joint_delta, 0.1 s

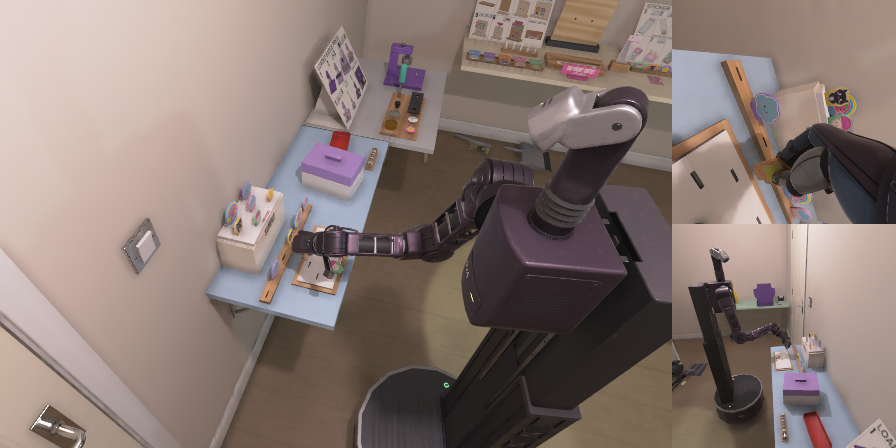R joints 6 18 -11 100 -19 -73 10, 472 -290 86, -5 -52 -85, 100 -9 0, 0, tips 12 35 104, 20 45 105, 6 45 105, -8 35 48, -18 34 43. Torso joints 778. Base. Camera 357 442 1019, 3 -67 -74, -100 -9 4

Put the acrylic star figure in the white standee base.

R436561559548585509476500t505533480i495482490m498482489r500500500l500500500 B500500500
